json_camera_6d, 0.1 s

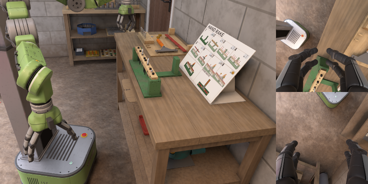R -288 173 735, -4 84 54, 75 -33 57, 126, tips 18 -74 147, 18 74 147, -18 74 147, -18 -74 147. L -77 -402 1404, -5 85 53, 84 -26 48, 22, tips 18 19 147, 18 -19 147, -18 -19 146, -18 19 147. Base. Camera 1399, 4 -84 -54
{"right": {"position": [-0.288, 0.173, 0.735], "rotation": [-0.655, -0.428, 0.623, 0.755, -0.329, 0.567], "gripper": 0.126, "thumb": [0.018, -0.074, 0.147], "index": [0.018, 0.074, 0.147], "middle": [-0.018, 0.074, 0.147], "ring": [-0.018, -0.074, 0.147]}, "left": {"position": [-0.077, -0.402, 1.404], "rotation": [-0.543, -0.465, 0.699, 0.839, -0.255, 0.481], "gripper": 0.022, "thumb": [0.018, 0.019, 0.147], "index": [0.018, -0.019, 0.147], "middle": [-0.018, -0.019, 0.146], "ring": [-0.018, 0.019, 0.147]}, "base": [0.000, 0.000, 0.000]}

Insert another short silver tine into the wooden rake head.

{"right": {"position": [-0.287, 0.173, 0.735], "rotation": [-0.655, -0.428, 0.623, 0.755, -0.328, 0.568], "gripper": 0.126, "thumb": [0.018, -0.074, 0.147], "index": [0.018, 0.074, 0.147], "middle": [-0.018, 0.074, 0.147], "ring": [-0.018, -0.074, 0.147]}, "left": {"position": [-0.078, -0.432, 1.455], "rotation": [-0.673, -0.424, 0.606, 0.738, -0.336, 0.585], "gripper": 0.022, "thumb": [0.018, 0.019, 0.147], "index": [0.018, -0.019, 0.146], "middle": [-0.018, -0.019, 0.146], "ring": [-0.018, 0.019, 0.147]}, "base": [0.000, 0.000, 0.000]}
